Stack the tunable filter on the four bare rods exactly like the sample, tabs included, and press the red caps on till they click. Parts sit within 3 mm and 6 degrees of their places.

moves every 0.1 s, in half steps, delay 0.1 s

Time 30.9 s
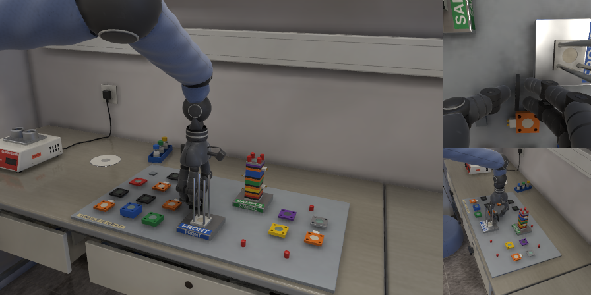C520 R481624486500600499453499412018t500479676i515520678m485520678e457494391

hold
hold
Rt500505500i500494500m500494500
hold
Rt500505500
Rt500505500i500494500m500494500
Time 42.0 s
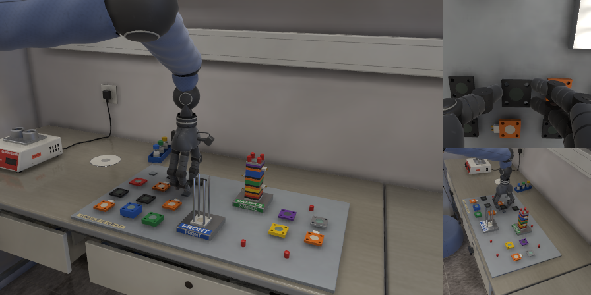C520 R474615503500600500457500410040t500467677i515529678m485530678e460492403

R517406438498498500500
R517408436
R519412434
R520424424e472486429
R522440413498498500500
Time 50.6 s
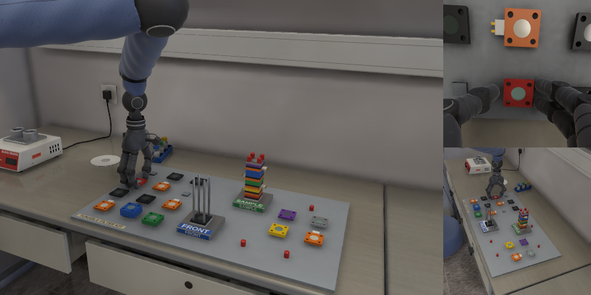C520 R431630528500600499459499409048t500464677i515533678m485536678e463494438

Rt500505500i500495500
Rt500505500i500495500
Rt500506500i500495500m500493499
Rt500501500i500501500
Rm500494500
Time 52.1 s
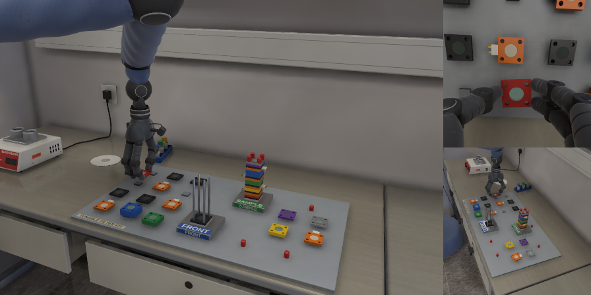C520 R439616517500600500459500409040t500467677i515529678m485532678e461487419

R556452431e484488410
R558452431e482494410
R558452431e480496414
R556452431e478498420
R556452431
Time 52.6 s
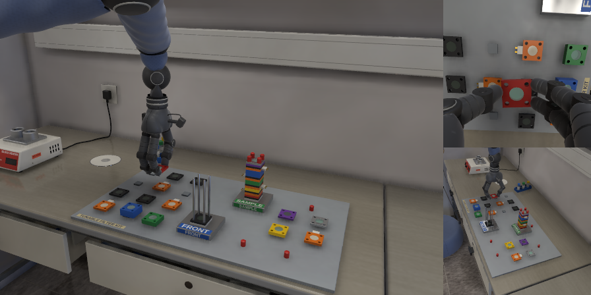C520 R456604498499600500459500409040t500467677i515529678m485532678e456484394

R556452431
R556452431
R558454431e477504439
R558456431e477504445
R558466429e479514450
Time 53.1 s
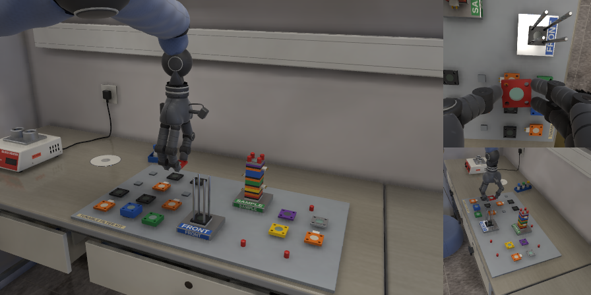C520 R472592479499600500459500409040t500467677i515529678m485532678e449486374

R560480427498498498500e479516450
R551494437e483512464
R535504455498500498500e489512476
R519508476
R506502492
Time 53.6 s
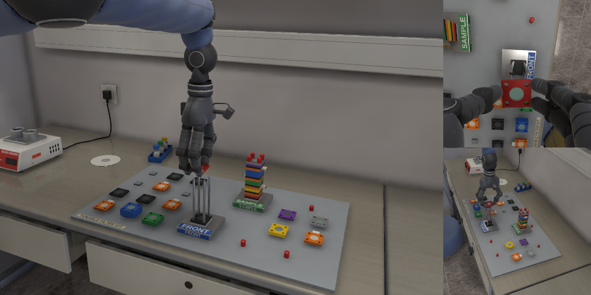C520 R485590463499600500460500408040t500467677i515529678m485532678e445489365

hold
R498496500
hold
R498502500500504500500
R496508502500512500500
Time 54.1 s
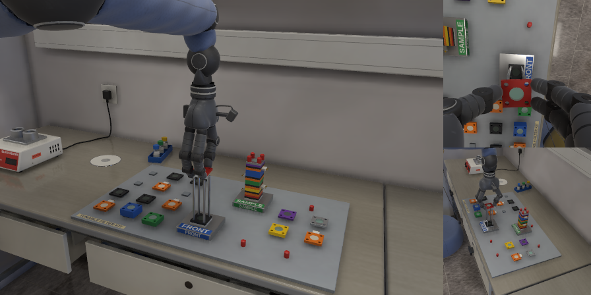C520 R486590462500600499460499409040t500467677i515529678m485532678e445489365

R496510502500514498500
R496510500
R498508500
R498508500
R496504500
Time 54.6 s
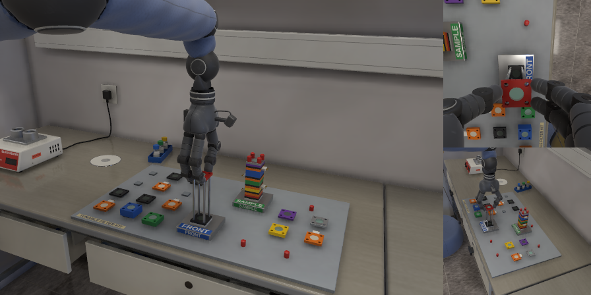C520 R486594462500600499453500411040t500467677i515529678m485532678e445490365

R496502500
hold
hold
hold
R496510500
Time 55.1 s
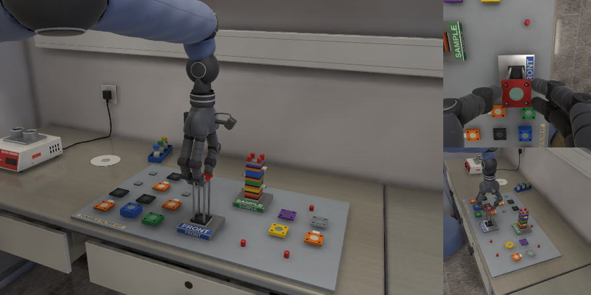C520 R486595462500600500453500411040t500467677i515529678m485531678e445491365

R496528500
R498548500
R498560500500500500500e508514512
R496566500i500495499e508514512
R496564500e508518512
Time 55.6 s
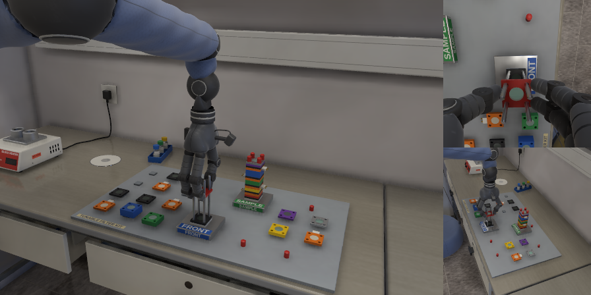C520 R486607462500600499453499412040t500467677i515529678m485531678e447493367

R496564500e508522510
R496558500e506526504
R496542500e504532500
R498526500
R498512500
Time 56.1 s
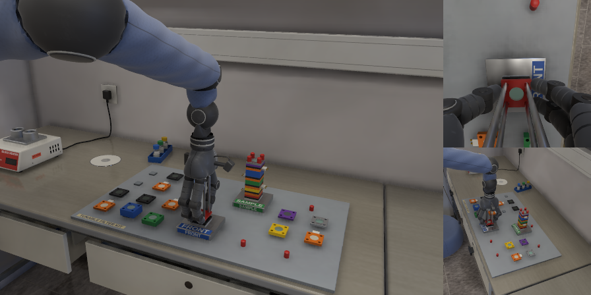C520 R486622462500600499453499412040t500467677i515529678m485531678e449498369

hold
hold
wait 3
R498494500
hold
hold
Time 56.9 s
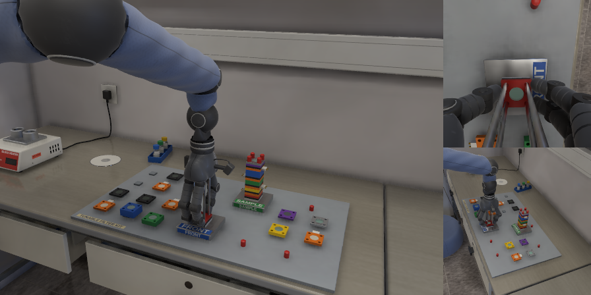C520 R486623462500600499453499412040t500467677i515529678m485531678e449499369

hold
Rt500503499i500497499m500498499
Rt500499500i500499500m500499500
Rt500498500i500502500m500502500
Rt500497500i500503500m500503500
Rt500497500i500505500m500505500
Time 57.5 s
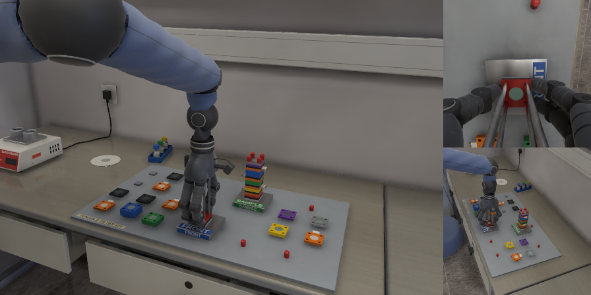C520 R486623462500600499453499411044t500465677i515530678m485533678e449499369

Rt500495500i500508500m500506500
Rm500504500
hold
Rt500499500
hold
R492486504
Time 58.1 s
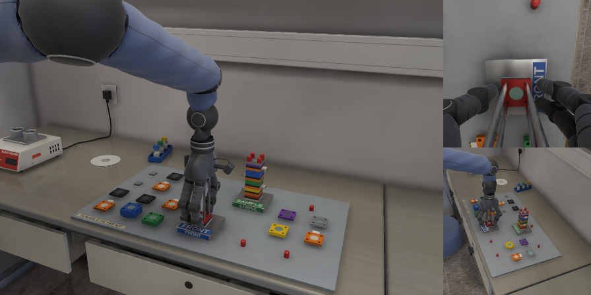C520 R486623462500600499453499411055t500460677i515538678m485538678e449499369

R480470508
R462466521500508500500
R443480535500522502500
R441492543500538502500
R455498539500548500500
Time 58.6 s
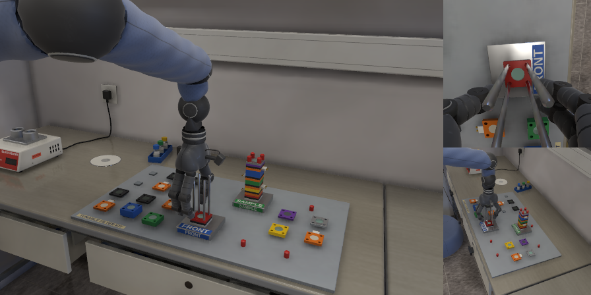C520 R477618468500600500444500417055t500460677i515538678m485538678e450498371

R469500533500554500500e513498530
R477498529500556502500e511494524
R479498528500556502500
R481498528500556500500
R483498528500556500500
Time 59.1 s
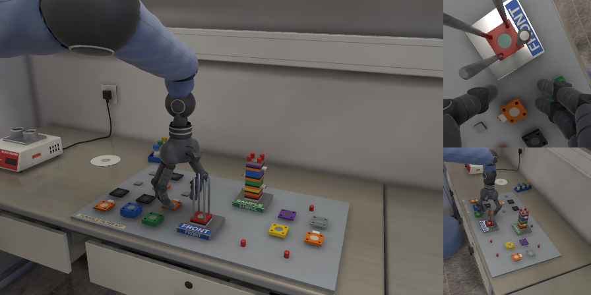C520 R470619477499600499410499456055t500460677i515538678m485538678e453497378

R483498526500556500500
R483498526500556500500e508500520
R483498526500556500500e508500522
R483498526500556500500e508502522
R483498524500554500500e506500516
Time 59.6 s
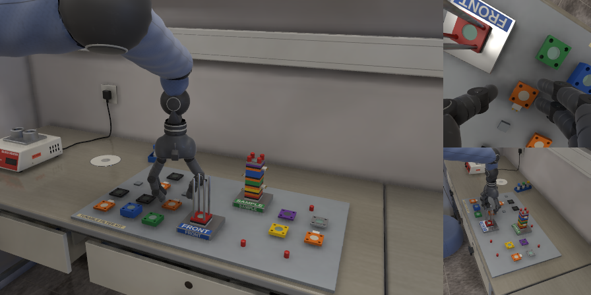C520 R466619484499600500400499508055t500460677i515538678m485538678e455497385

R485498522502548500500
R488498518500536500500
R492496510500520500500
R494498504500508500500
hold
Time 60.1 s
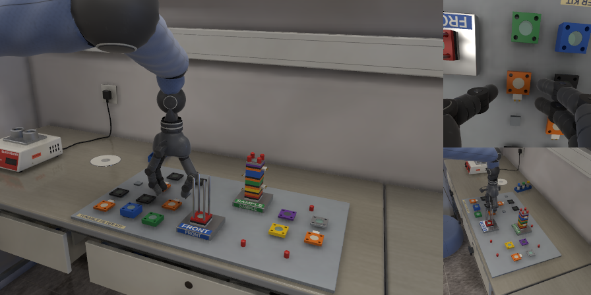C520 R464619489499600500408499540055t500460677i515538678m485538678e456497388

R498496500
hold
R498506500t500502500i500498500m500498500
R496522498t500505499i500496499m500496499
R496534498t500502500i500498500m500498500
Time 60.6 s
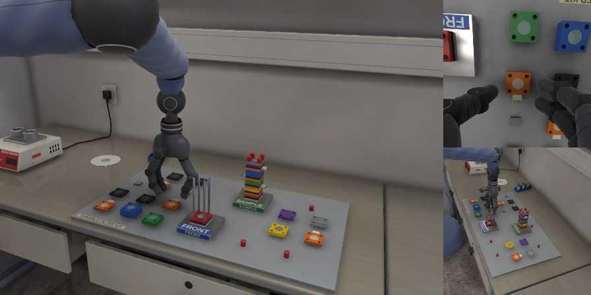C520 R463622489499600500408499540052t500462677i515537678m485537678e457498388

R496536498m500499500
R496532498t500498500i500501500m500501500
R498522500t500499500m500501500
R496512500
hold
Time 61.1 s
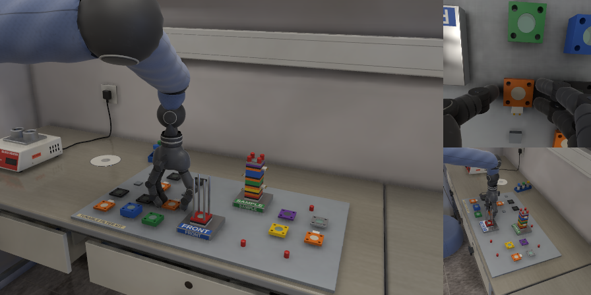C520 R463630488499600500408499540052t500462676i515536678m485536678e458502390

hold
R498498500500502500500
hold
hold
Rt500504500i500495500m500495500
hold
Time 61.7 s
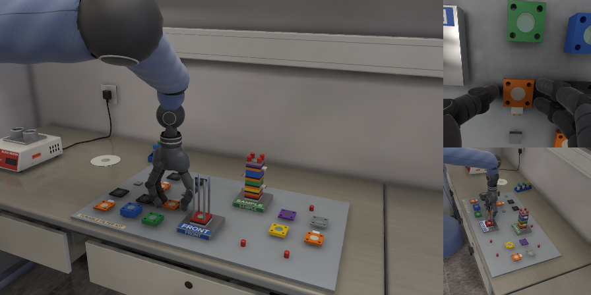C520 R463630489499600500409499541052t500462676i515536678m485536678e458502390

hold
Rt500505500i500495500m500495500
Ri500495500m500495500
Rt500505500
Rt500502500i500495500m500495500
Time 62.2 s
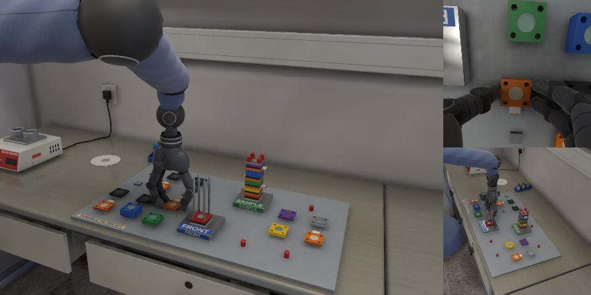C520 R463630488500600500409500541042t500464677i515529678m485529678e458502390

Ri500499500m500499500
Rt500506498i500498499m500498499
Ri500498499
R498486498502498502500t500507498i500497499m500497499e496492492
R498462498502494502500t500506499
R504436490500484500500i500496499m500496499
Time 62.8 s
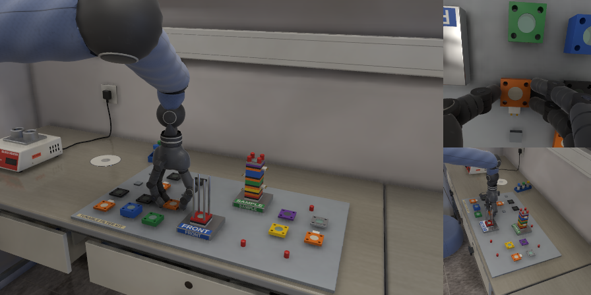C520 R463628488499600501408499540040t500466676i515528678m485529678e457501389

R514416482500468500500
R521408474498454500500
R525410469498446500500e483470464
R527414467498444500500e483472466
R527416467498444500500e483476466
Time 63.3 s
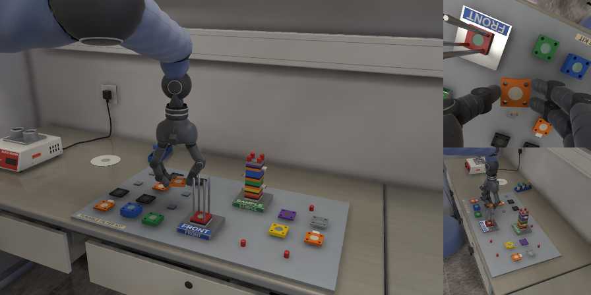C520 R470604481499600501400499498040t500466676i515528678m485529678e452493378

R527422469498444500500
R525430469498444498500
R525442469498446498500e485478476
R525456469498446500500e486470480
R525466469498444500500e488474486
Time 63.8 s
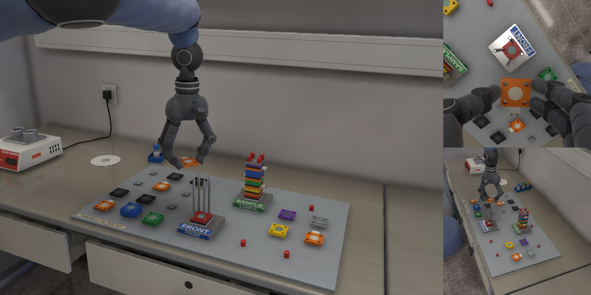C520 R477587472499600500415499448040t500466676i515528678m485529678e448487371

R525482467498444500500e488486480
R525494467500444500500e490496482
R525504469500444500500
R521512474500452498500
R516520480500464498500
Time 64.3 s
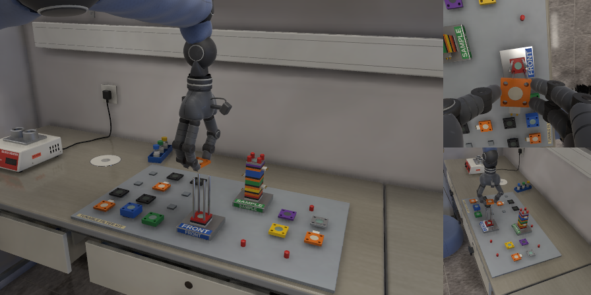C520 R485587464499600500451499413040t500466676i515528678m485529678e445486366

R508518488500478498500
R502508494
R498500500500498500500
hold
R496496500
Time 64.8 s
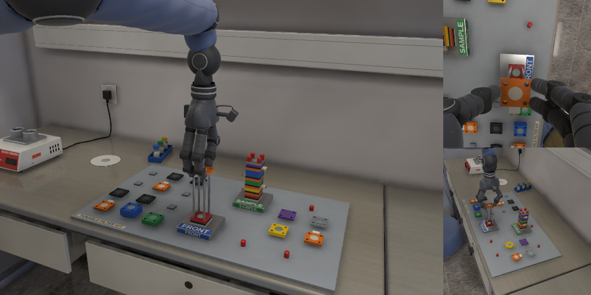C520 R486590462499600500460499408040t500466676i515528678m485529678e445488365

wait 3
R496496500
hold
hold
R494506500
R492514500
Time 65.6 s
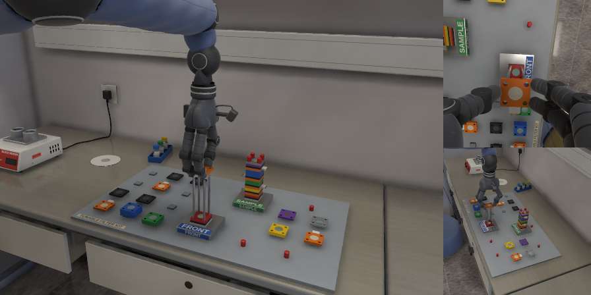C520 R486591462499600500460499408040t500466676i515528678m485529678e445488365

R494514500
R496508500500498498500
R498506500
R498506500500500500500
R496504500
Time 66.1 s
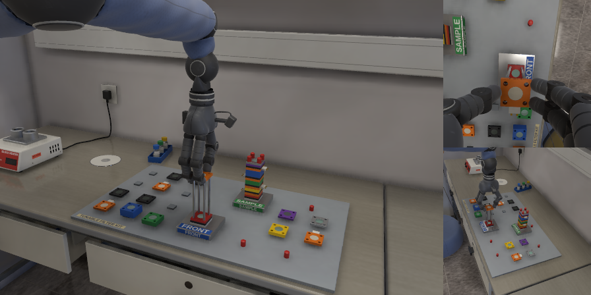C520 R486594462500600500460499408040t500466676i515528678m485529678e445489365

hold
hold
R498496500
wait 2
R496510500e502502504
R496528500e504504508
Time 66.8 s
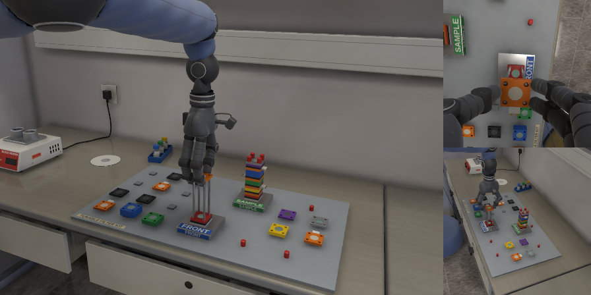C520 R486595462499600500460499408040t500466676i515528678m485529678e445489365

R498544500e506512508
R498556500e506518504
R496562500e508520510
R496562500
R496560500e508536506
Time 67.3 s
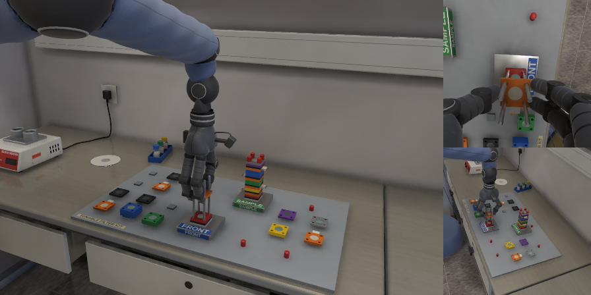C520 R486610462499600499460499408040t500466676i515528678m485528678e447493368

R496554500e506540500
R496542500e504526500
R498524500
R496510500
hold
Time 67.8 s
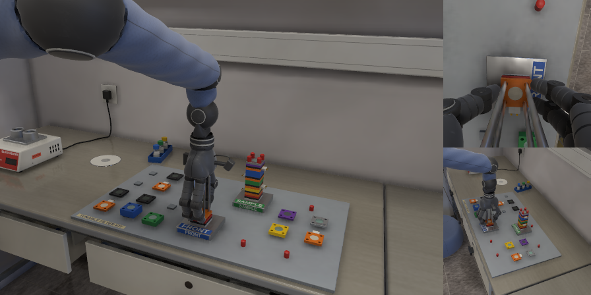C520 R486622462499600499460499408040t500466676i515528678m485528678e449498369

hold
Rt500504499i500497499m500497499
Rt500501500i500499500m500499500
Rt500499500i500501500m500501500
Rt500498500i500502500m500502500
Rt500497500i500504500m500504500
Rt500496500i500505500m500505500
R498496500t500496500i500508500m500507500
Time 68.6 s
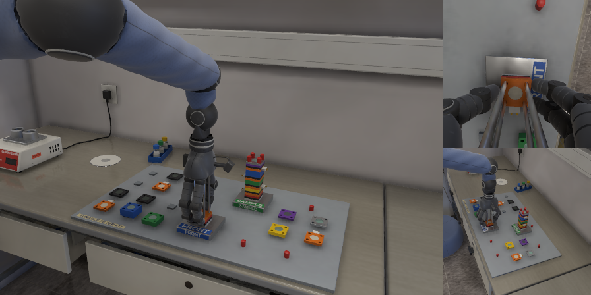C520 R485622462500600499460499408046t500463677i515531678m485531678e449498369

Rt500498500m500506500
hold
hold
R496494502
R488480504
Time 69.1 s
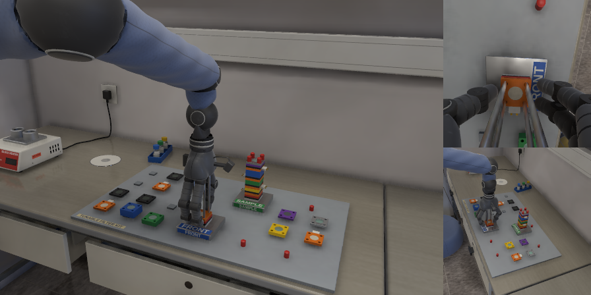C520 R485622462500600499460499408055t500460677i515538678m485538678e449498369

R474466511500502500500
R447470525500510500500
R425486538500520500500
R429496544498536500500e513490526
R443500543498548500500e517490536
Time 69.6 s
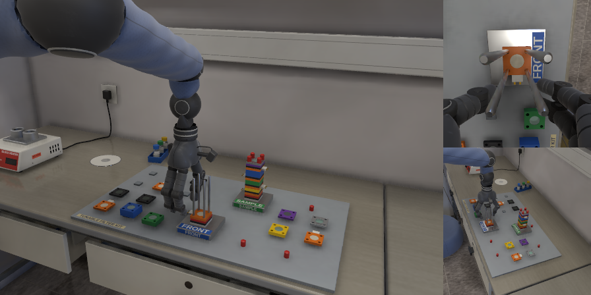C520 R472617470500600499447499416055t500460677i515538678m485538678e450496371

R453500541500552502500e515498532
R459500537502552502500e511498524
R461500533502554500500
R461498535500554500500
R461500537500554502500
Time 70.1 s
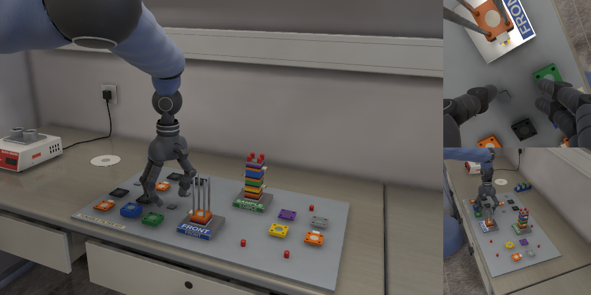C520 R461618480500600500412500452055t500460677i515538678m485538678e453495380

R461500537500554502500
R461500535500552500500e513498532
R461498535500552500500e511496534
R461498537500552500500e511496534
R461500535500554500500e511502534
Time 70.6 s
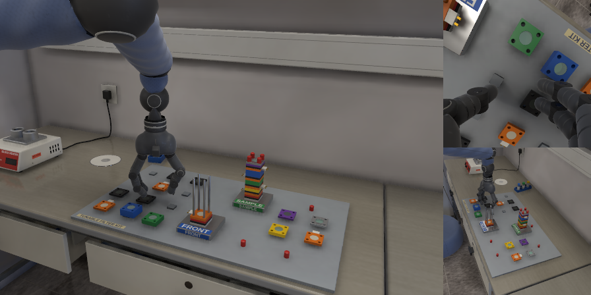C520 R451619490499600499400499500055t500460677i515538678m485538678e457494391

R463498537502552500500e511502532
R465500533502548500500
R473500525500538500500
R480498516500526502500
R488498508500514502500
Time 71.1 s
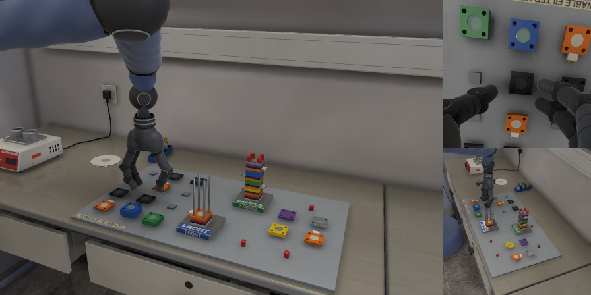C520 R443619498499600500408499539055t500460677i515538678m485538678e459494399

hold
hold
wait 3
R498498502
hold
hold
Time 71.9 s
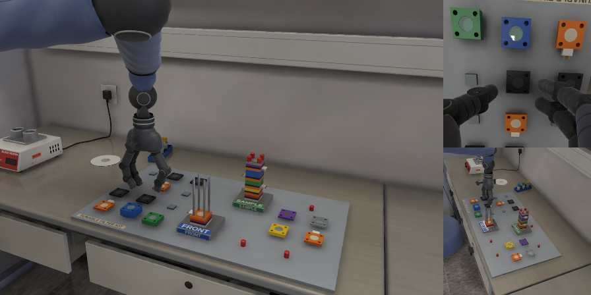C520 R443619498499600500409499541055t500460677i515538678m485538678e459494400

hold
R496514498t500502500i500498500m500499500
R494530496t500505499i500496499m500496499
R496536496t500502500i500499500m500499500
R496534498e502516504
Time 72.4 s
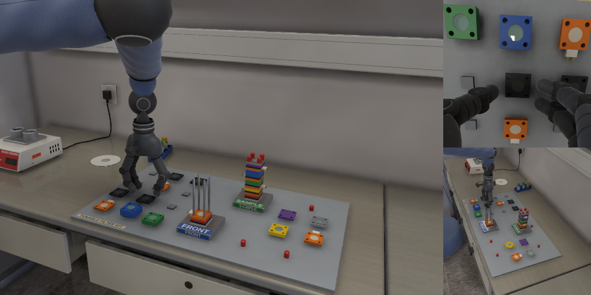C520 R443625498499600500409499541050t500463676i515536678m485536677e460497400

R496526500e502510504
R496516500t500499500
R496506500
hold
hold
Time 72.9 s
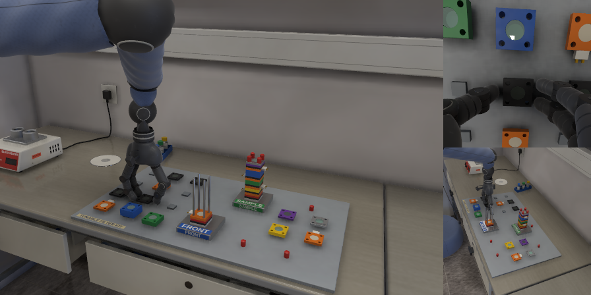C520 R442630498499600500409499541052t500462676i515537678m485536678e460498402

hold
R498500500
R498502500
hold
Rt500499501
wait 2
Rt500504500i500495500m500495500
Rt500505500
hold
Rt500505500i500495500m500495500
Rt500505500i500495500m500496500
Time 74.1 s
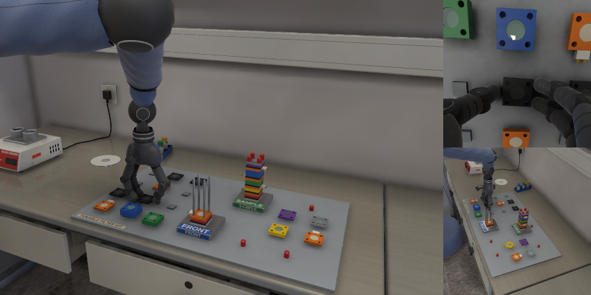C520 R443630497500600500409500541046t500464677i515532678m485532678e460498402

Rt500501500m500496500
Ri500495500m500496500
Ri500500501m500496500
R496502500t500501500i500501500m500495500
Rt500503500i500499500m500499500
Rt500506499i500496499m500498499
hold
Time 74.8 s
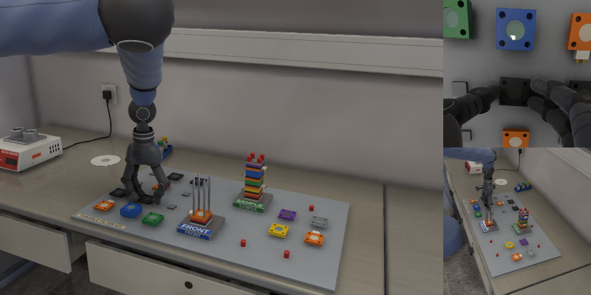C520 R443630497500600500409500541042t500463677i515528678m485527678e460498402

R498490498t500507499m500497499
R500468496502504502500
R514444488502518500500
R529428475500534500500e483478448
R543426465498546500500e481476440
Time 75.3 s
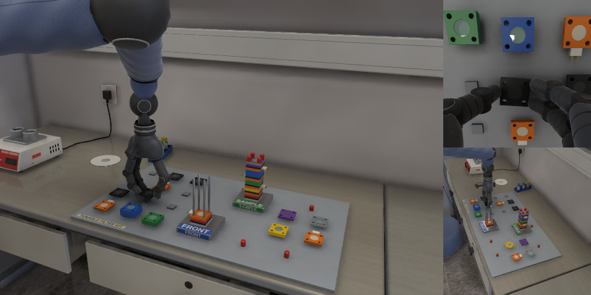C520 R445622495499600501413499549040t500465677i515527678m485527678e459497397

R549432459500554500500
R551438459500556500500
R553438459498556500500
R551438459498554500500
R551438459498556500500e479490452
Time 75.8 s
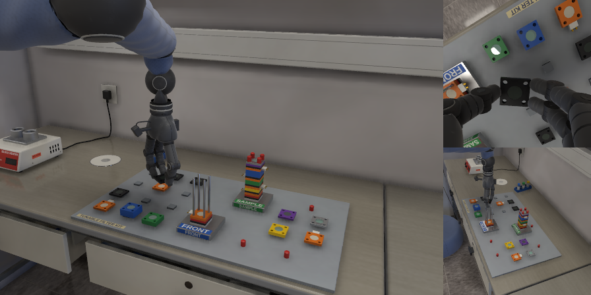C520 R461603483499600502452498588040t500465677i515527678m485527678e452493378

R549442459498556500500
R551442459498556498500
R551452457498554498500e483494466
R551460459498554498500e485484476
R549474459498554500500e485484476
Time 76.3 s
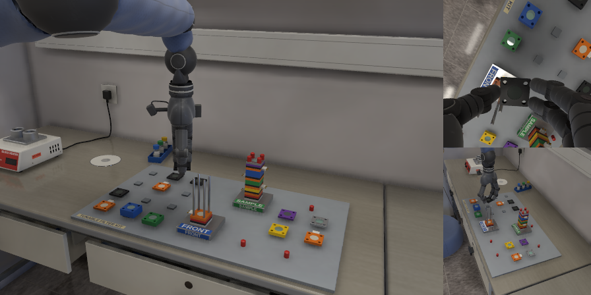C520 R475589471500600502503498600040t500465677i515527678m485527678e447490368

R547488461498554500500e488492478
R541500465500546498500e492504486
R531506473500534498500
R518508484498520498500
R504502494498508498500
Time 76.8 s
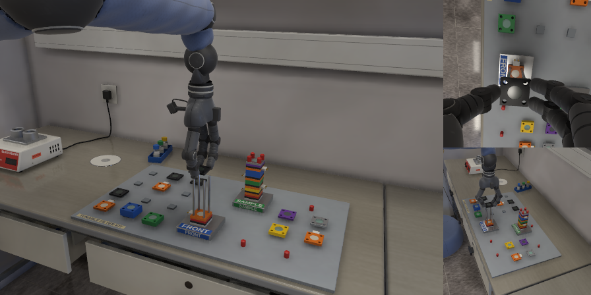C520 R486590463500600501539499592040t500465677i515527678m485527678e445490364

hold
hold
hold
R498504504
R500512506500498500500
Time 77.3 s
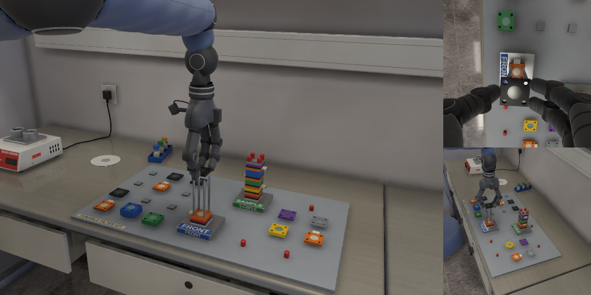C520 R486591463501600501540499592040t500465677i515527678m485527678e445490364

R498512504
R498508500
R496508500
R496508500
hold
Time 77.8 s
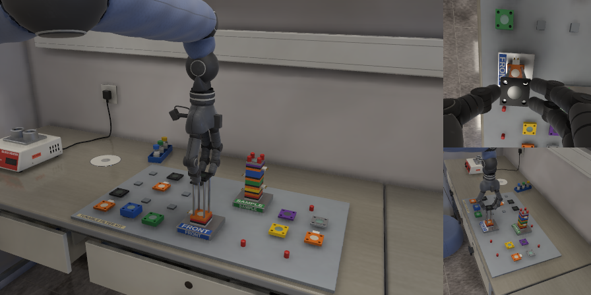C520 R486594464501600501539499592040t500465677i515527678m485527678e446491365

hold
hold
R496516500
R496536500
R498556500e506516506
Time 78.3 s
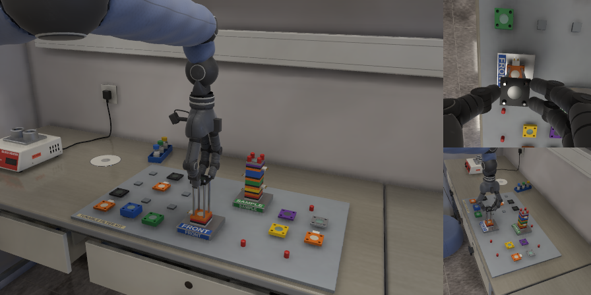C520 R486599464500600501539499592040t500465677i515528678m485527678e446493365

R498570500e506514506
R496574500
R496572500
R496556500
R496536500
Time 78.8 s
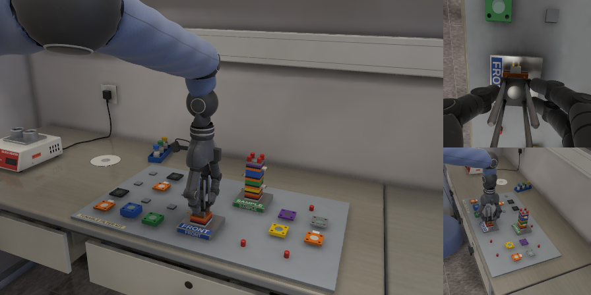C520 R486618464500600500539500592040t500465677i515527678m485527678e448497369

R498514500
hold
hold
Rt500504499i500497499
Rt500501500i500499500m500499500
